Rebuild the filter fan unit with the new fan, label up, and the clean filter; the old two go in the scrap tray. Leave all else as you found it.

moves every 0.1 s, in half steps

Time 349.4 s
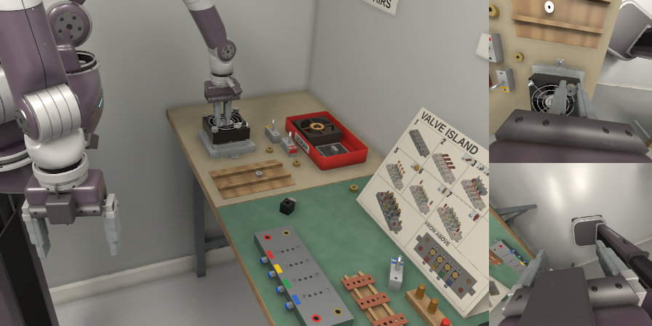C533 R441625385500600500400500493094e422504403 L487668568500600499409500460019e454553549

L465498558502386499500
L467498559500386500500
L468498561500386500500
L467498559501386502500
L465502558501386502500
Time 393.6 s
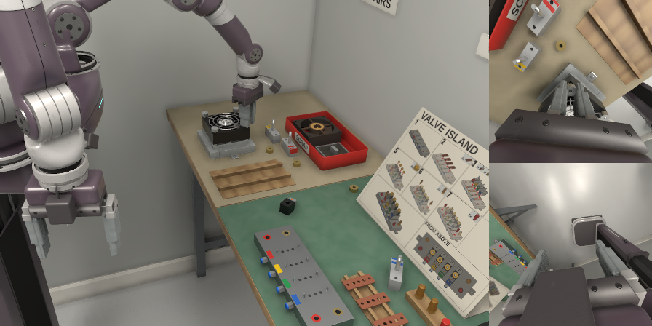C533 R441625385500600500400500493094e422504404 L506674577500600500431500427017e463569553

L498500501502616499500
L498500501501616502500
L498500501503618500500
Re502500499 L498500501502618499500e496506498
L498500501500616500500
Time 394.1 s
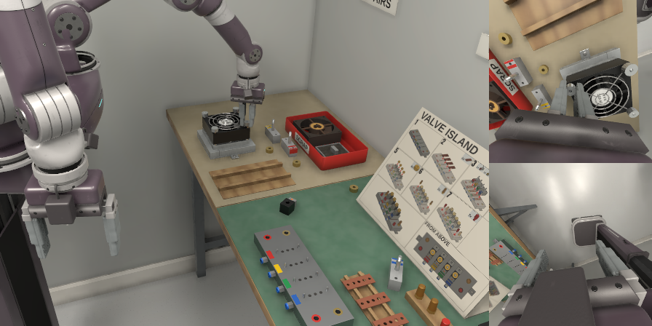C533 R441625385500600500400500493094e422504403 L506674577500600500405500530017e463569553

L498500501500616500500
L500500500500616500500
L500500500500616500500
L500500500502616499500
L500500500502616499500
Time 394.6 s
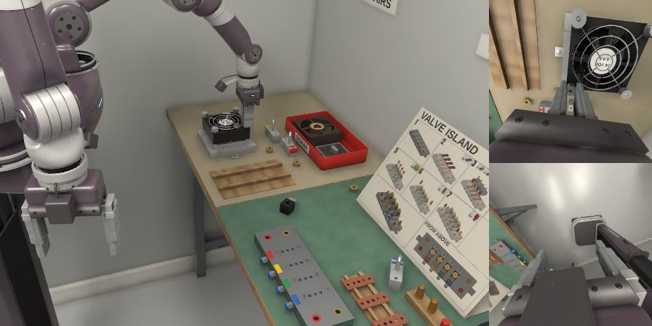C533 R441625385500600500400500493094e422504403 L506675577500600500484500599017e463569553

L500500500501618502500
L500500500503616500500
L500500500502616499500
L500500500500616500500
L499500498500616500500
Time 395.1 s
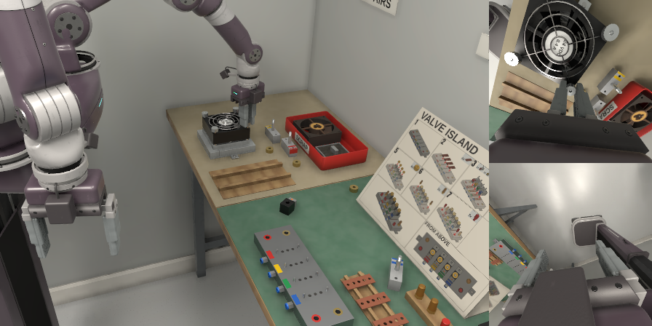C533 R441625385500600500400500493094e422504403 L506675578500600500582500557017e463569553

L499500498502616499500
L499500498502618499500
Re502500499 L499500498500616500500e496506498
L499500498500616500500
L497500500500608500500
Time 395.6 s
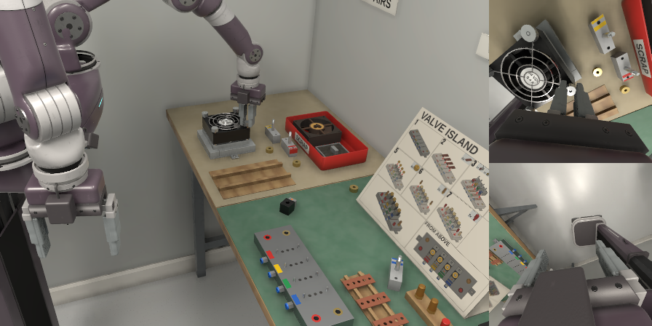C533 R441625385500600500400500493094e422504403 L506675578500600500587500451017e463569553

L497500500500566500500
L497500500500524500500
hold
hold
L497500500500448500510
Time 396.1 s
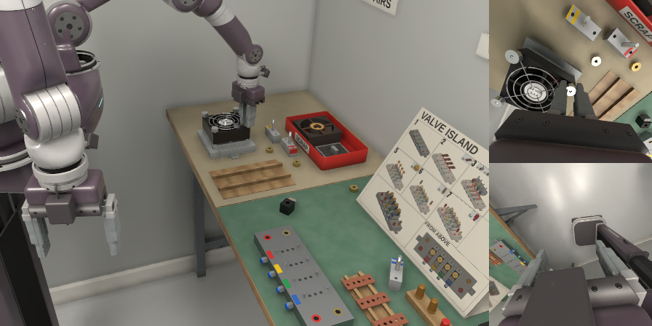C533 R441625385500600500400500493094e422504403 L506675578500600500569500427017e463569553

L497500500500400500508
L497498500500384500500
L499496498500382500500
L499496498500382500500
L497498500500384500500
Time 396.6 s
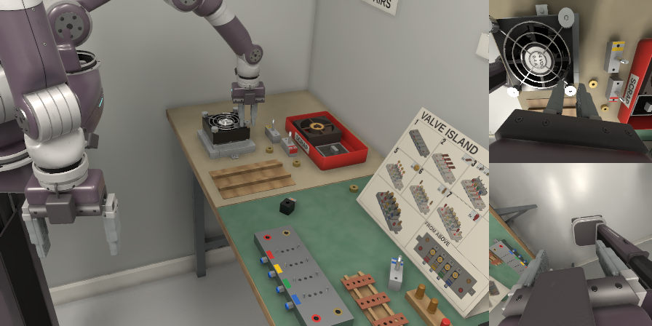C533 R441625385500600500400500493094e422504403 L506675577500600500597500523025e463569553

L497498500500384500500
L499498498500384500500
L500498500500384500500
L498498501500382500500
L497498500500382500500e497502500
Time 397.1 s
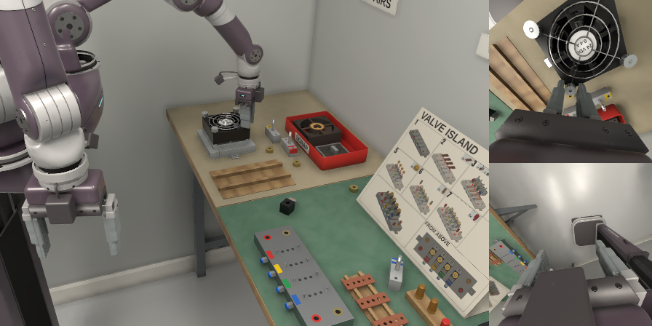C533 R441625385500600500400500493094e422504403 L506675578500600500522500598025e464569553

L497498500499384498500
L499496498499384498500
L499498498500384500500
L499498498500384500500
L497498500500384500500
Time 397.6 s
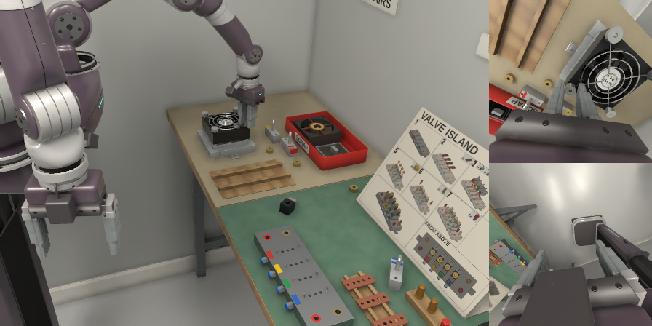C533 R441625385500600500400500493094e422504404 L506675577500600500422500563025e463569553

L498498501500384500500
Re502500499 L497498500500384500500e496506498
L497498500499384498500
L499498498499382498500
L499498498500384500500
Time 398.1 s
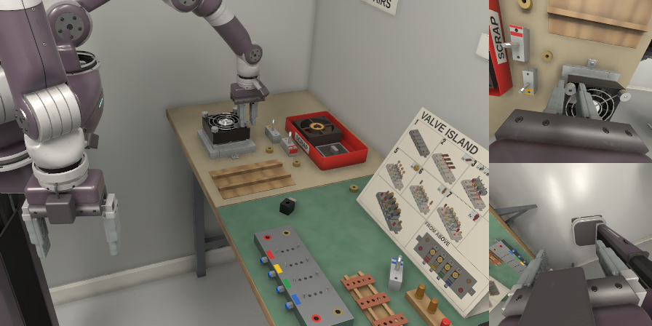C533 R441625385500600500400500493094e422504403 L506675577500600500409500458025e463569553

L497498500500384500500
L497498500500384500500
L497498500500384500500
L499498498500384500500
L499498498500390500500
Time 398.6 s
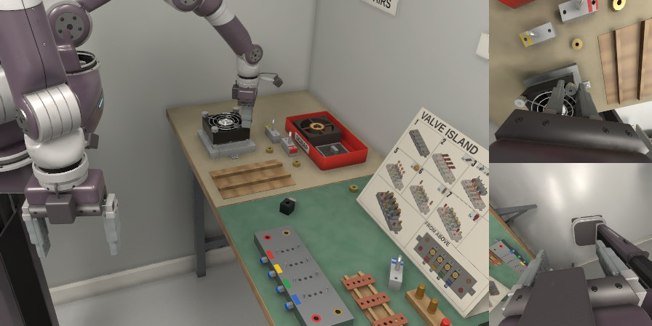C533 R441625385500600500400500493094e422504403 L506675577500600500498500400025e463569553

L497498500500432500500
L497498500502486499474
L499496498502548499500
L498498501500594500500
L497498500500614500500
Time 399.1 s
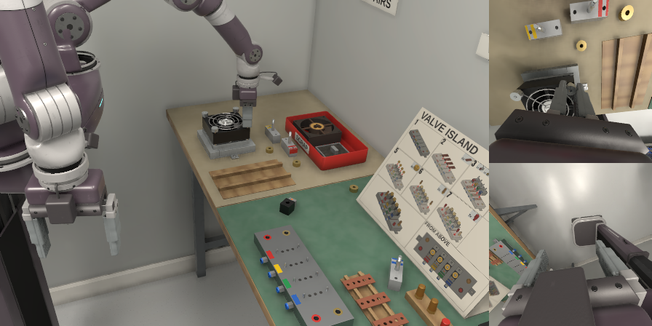C533 R441625385500600500400500493094e422504403 L506675577500600500491500400018e463569553

L497498500502616499500
Re502500499 L499498498500618500500e496506498
L497498500500616500500
L497498500502616499500
L497498500501618502500
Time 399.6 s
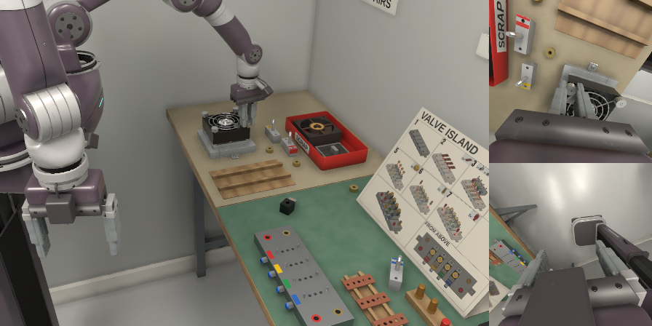C533 R441625385500600500400500493094e422504403 L506675577500600500407500464018e463569553

L497498500501616502500
L497498500500616500500
L497498500500616500500
L497498500500616500500
L497498500500618500500
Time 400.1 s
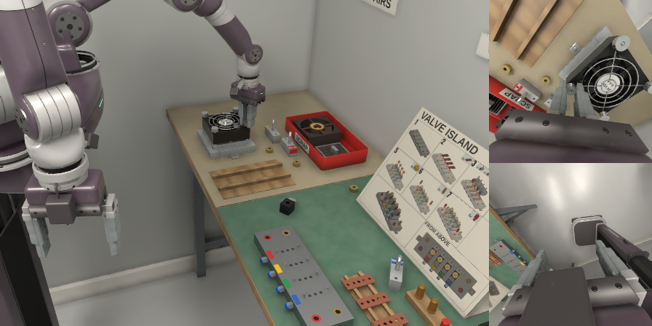C533 R441625385500600500400500493094e422504403 L506675577500600500426500568018e463569553

L497498500502618499500
L497498500502616499500
L497498500500616500500
L497498500501616502500
L497498500503616500500
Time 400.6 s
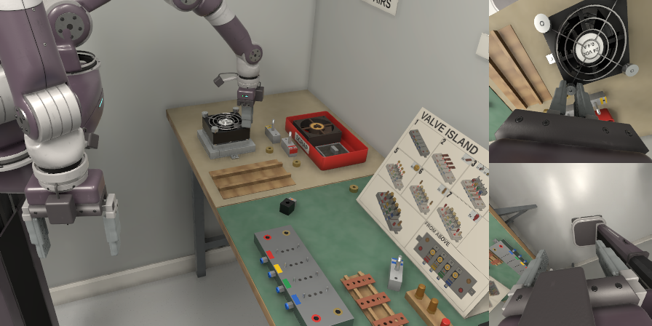C533 R441625385500600500400500493094e422504403 L506675577500600500529500596018e463569553

Re502500499 L497498500500616500500e496506498
L497498500500616500500
L497498500502618499500
L497498500502618499500
L497498500502616499500
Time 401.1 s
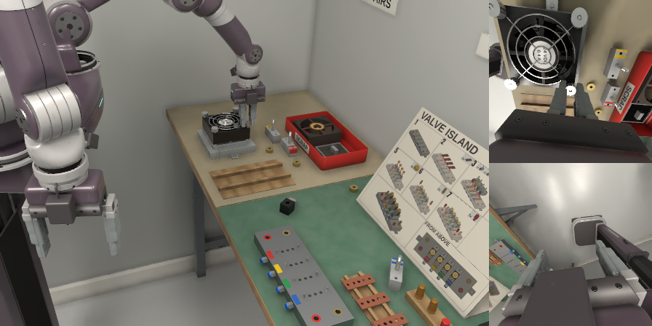C533 R441625385500600500400500493094e422504403 L506675577500600499599500516018e463569553

L498498501502616499500
L498498501502616499500
L498498501502608499500
L498498501502568499500
hold
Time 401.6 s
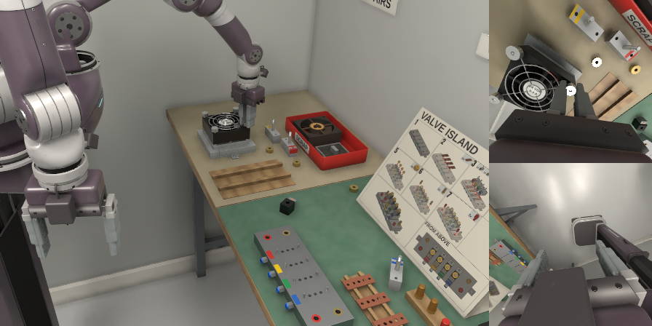C533 R441625385500600500400500493094e422504403 L506675577500600500570500429018e463569553

hold
L498498501500500500500
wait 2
L498498501500450500510
L498498501500400500508
L497498500500384500500
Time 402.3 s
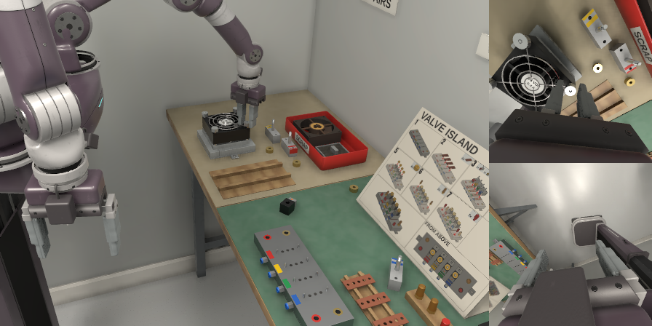C533 R441625385500600500400500493094e422504403 L506675578500600500590500457027e463569553

L499498498500382500500
L499496498500384500500
L497496500500384500500
L497498500502384499500e496504498
L499498498500384500500
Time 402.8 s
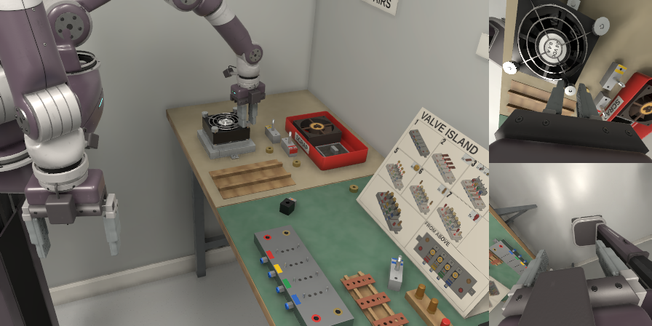C533 R441625385500600500400500493094e422504404 L506675578500600500578500563026e463569553

L499498498499384498500
L498498501499384498500
L497500500500384500500
L497498500500384500500
L499498498500382500500
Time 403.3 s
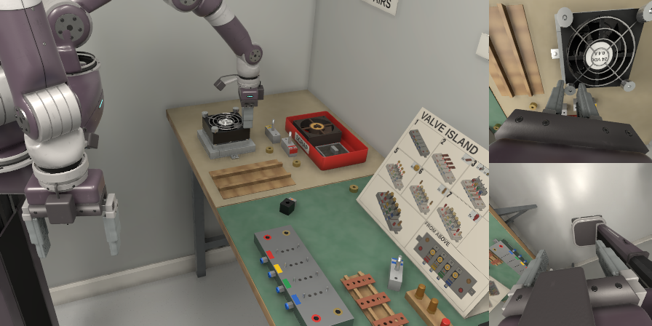C533 R441625385500600500400500493094e422504404 L506675578500600500478500598026e463569553

L499498498499382498500
L497498500499384498500
L497498500500384500500
L499498498500384500500
L499498498499384498500
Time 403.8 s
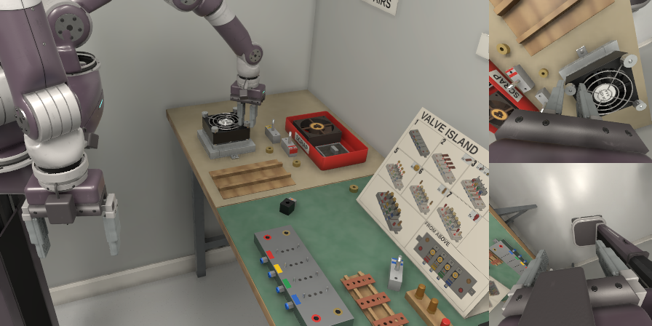C533 R441625385500600500400500493094e422504404 L506675577500600500403500523026e463569553

L497498500499384498500
Re502500499 L497498500500382500500e496506498
L497498500500384500500
L500498500499384498500
L500498500499384498500
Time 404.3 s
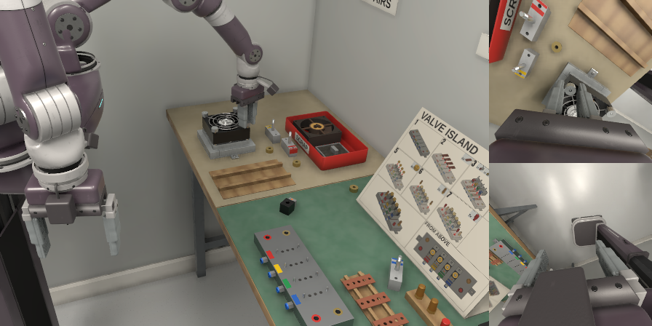C533 R441625385500600500400500493094e422504404 L506675577500600500437500423026e463569553

L497498500500384500500
L497498500500382500500
L497498500500392500500
L497498500500434500500
L499498498500486500473
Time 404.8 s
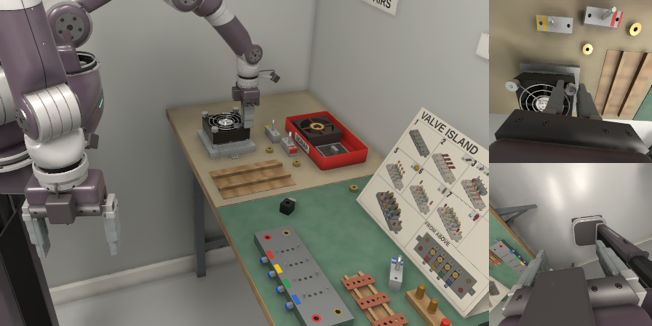C533 R441625385500600500400500493094e422504404 L506675578500600500526500404026e463569553

L499498498500546500500
L497498500502594499500
L497498500502614499500
L497498500500616500500
L497498500501616502500
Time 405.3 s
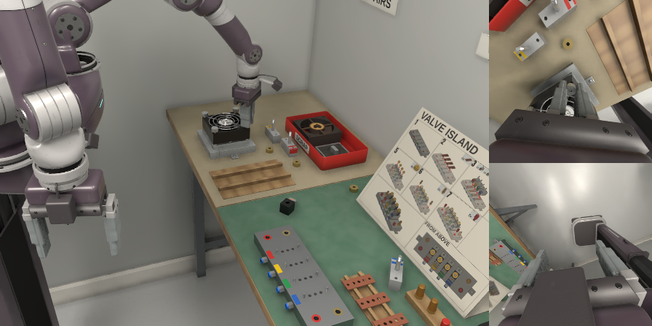C533 R441625385500600500400500493094e422504404 L506675577500600500449500414019e463569553

L497498500501616502500
L497498500500618500500
Re502500499 L497498500500618500500e496506498
L497498500500616500500
L497498500500616500500
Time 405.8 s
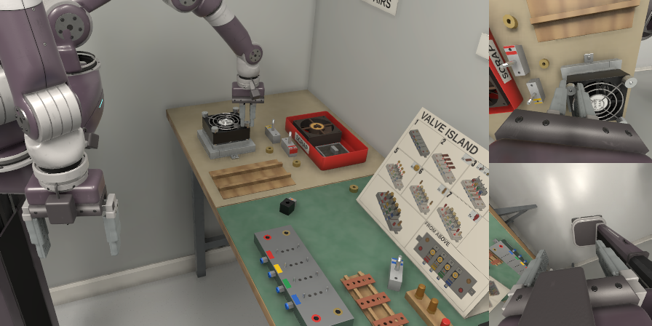C533 R441625385500600500400500493094e422504404 L506675577500600500400500508019e463569553

L497498500502616499500
L497498500502616499500
L497498500500618500500
L497498500500616500500
L497498500501616502500
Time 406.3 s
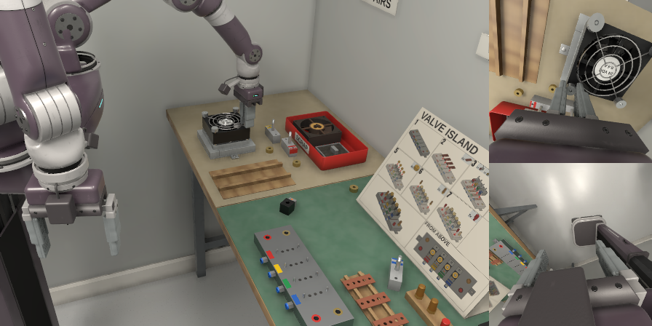C533 R441625385500600500400500493094e422504404 L506675577500600500463500593019e463569553

L497498500503616500500
L497498500502616499500
L497498500500618500500
L497498500501618502500
L497498500503616500500
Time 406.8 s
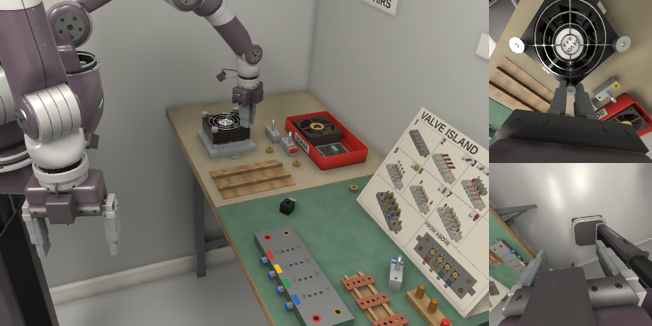C533 R441625385500600500400500493094e422504404 L506675577500600500567500574019e463569553

L497498500502616499500
Re502500499 L497498500500616500500e496506498
L497498500502618499500
L497498500502616499500
L497498500500616500500
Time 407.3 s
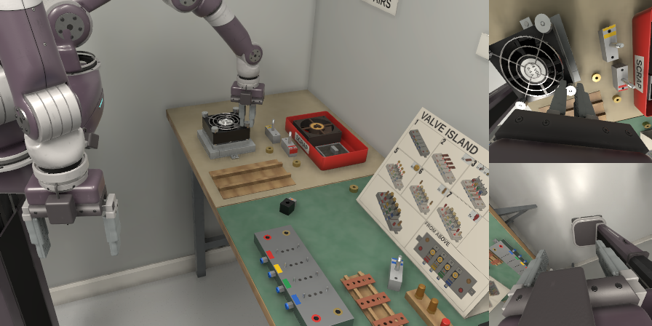C533 R441625385500600500400500493094e422504404 L506675577500600500596500472019e463569553

L497498500500608500500
L497498500500566500500
L497498500500524500500
hold
hold
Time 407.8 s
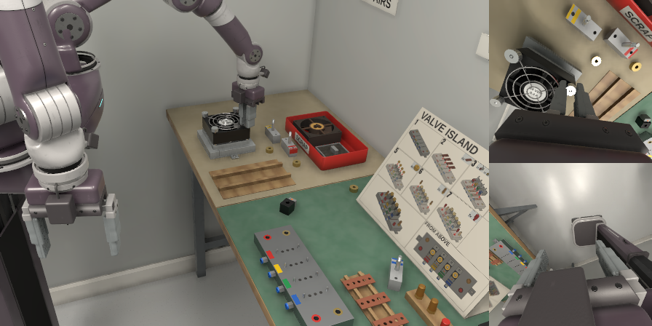C533 R441625385500600500400500493094e422504404 L506675577500600500569500427019e463569553

L497498500500450500510
L497498500500400500507
L497498500500384500500
L499498498500384500500
L500498500500384500500
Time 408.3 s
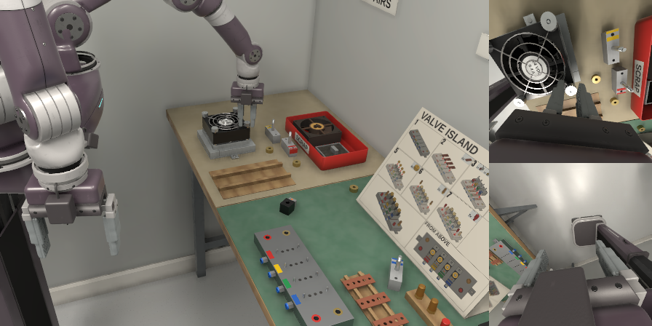C533 R441625385500600500400500493094e422504404 L506675577500600500600500501026e463569553

L500498500500382500500
L497498500500382500500
L497496500500384500500
Re502500499 L500496500500384500500e496504498
L499498498500384500500
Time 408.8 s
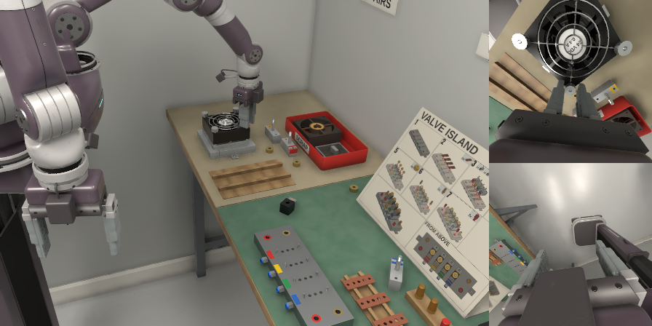C533 R441625385500600500400500493094e422504404 L506675578500600500543500590026e463569553

L497498500500384500500
L497498500499384498500
L497498500499384498500
L497498500500384500500
L499498498500382500500
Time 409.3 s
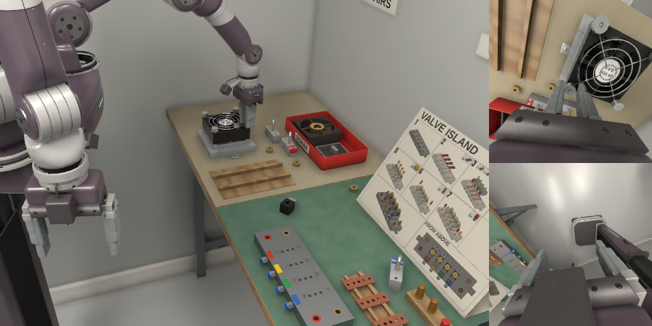C533 R441625385500600500400500493094e422504403 L506675578500600500438500578026e463569553

L499498498500384500500
L497498500500384500500
L497498500499384498500
L499498498499384498500
L500498500500382500500
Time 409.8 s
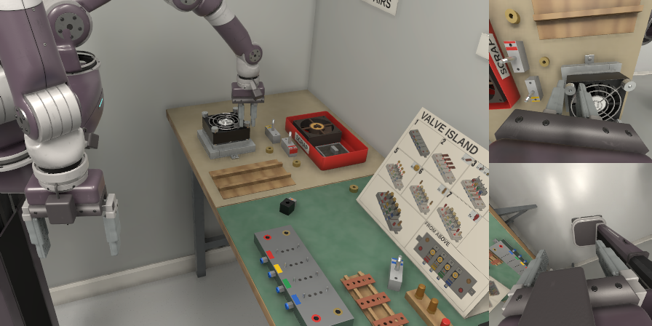C533 R441625385500600500400500493094e422504403 L506675577500600500402500479026e463569553

Re502500499 L498498501500382500500e496506498
L497498500500384500500
L499498498500384500500
L499498498502384499500
L497498500502384499500
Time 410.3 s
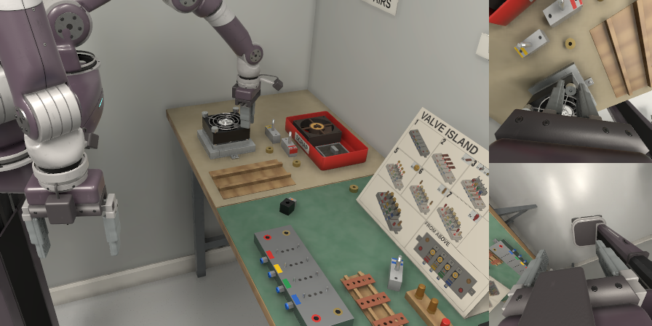C533 R441625385500600500400500493094e422504403 L506675577500600500476500403026e463569553

L497498500499392498500
L497498500499434498500
L497498500500484500474
L499498498500546500500
L499498498500594500500
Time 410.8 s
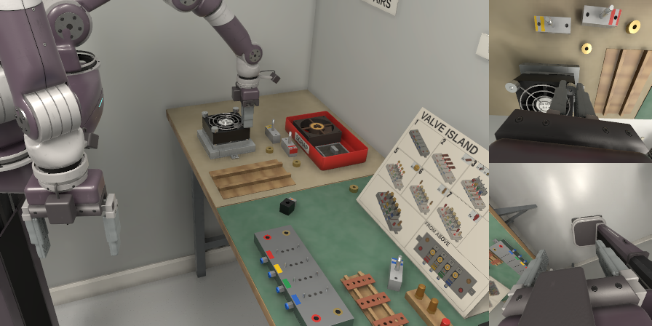C533 R441625385500600500400500493094e422504403 L506675577500600500512500401018e463569553

L500498500502614499500
L500498500502618499500
L499498498502616499500
L499498498502616499500
L499498498501616502500
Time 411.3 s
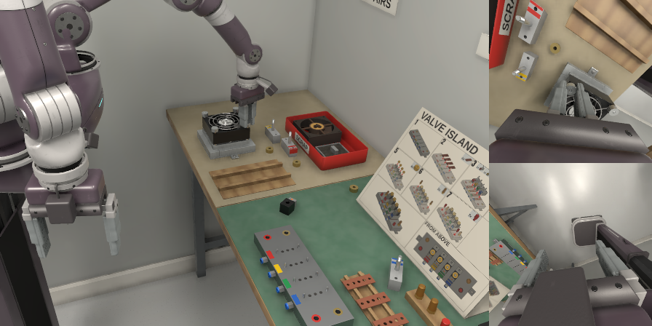C533 R441625385500600500400500493094e422504403 L506675577500600500417500444018e463569553

L497498500500618500500
Re502500499 L497498500500618500500e496506498
L497498500500616500500
L497498500500616500500
L497498500502618499500
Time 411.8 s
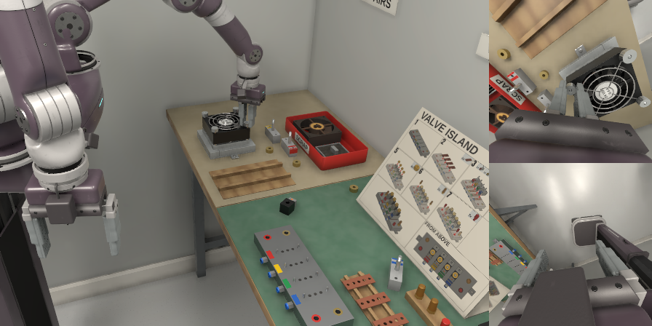C533 R441625385500600500400500493094e422504403 L506675577500600500413500550018e463569553

L497498500502616499500
L497498500501616502500
L497498500501616502500
L497498500501616502500
L497498500502618499500
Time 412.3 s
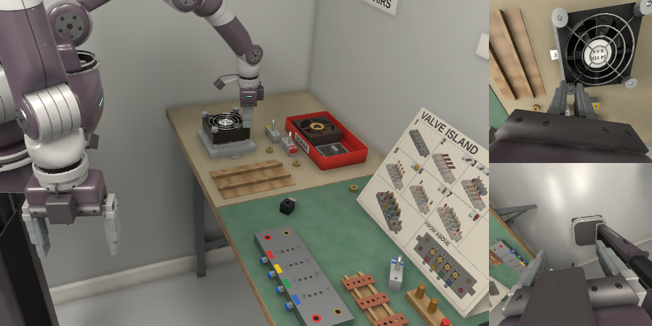C533 R441625385500600500400500493094e422504403 L506675577500600500507500600018e463569553

L497498500502616499500
L497498500503616500500
L497498500503616500500
L497498500502618499500
L497498500500616500500
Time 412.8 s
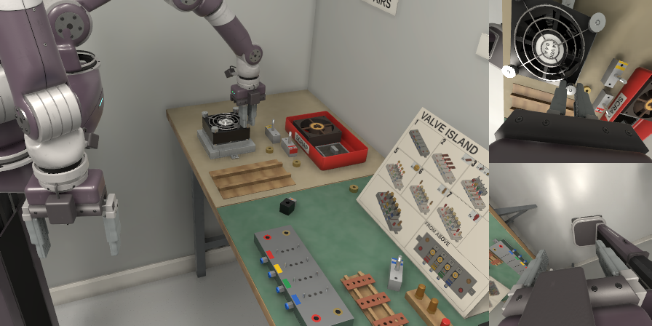C533 R441625385500600500400500493094e422504403 L506675577500600500593500538018e463569553

Re502500499 L498498501500616500500e496506498
L498498501502618499500
L498498501502616499500
L498498501502608499500
L498498501500568500500
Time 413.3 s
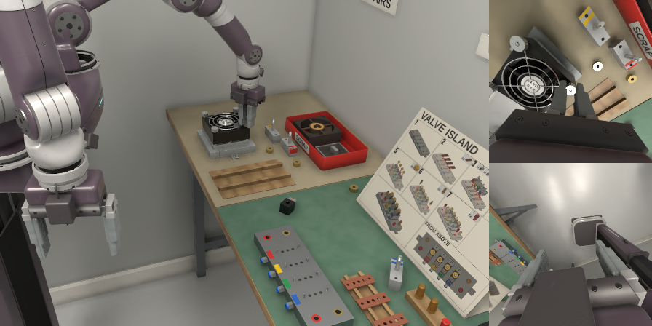C533 R441625385500600500400500493094e422503403 L506675577500600500576500435018e463569553

hold
hold
hold
L498498501500450500510
L498498501500402500508
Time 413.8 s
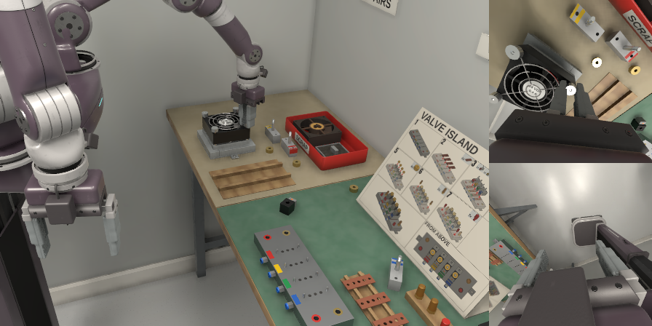C533 R441625385500600500400500493094e422503403 L506675577500600500579500439028e463569553

L497498500500386500500
L499498498500384500500
L499498498500382500500
L496498498500384500500
L497498500500384500500
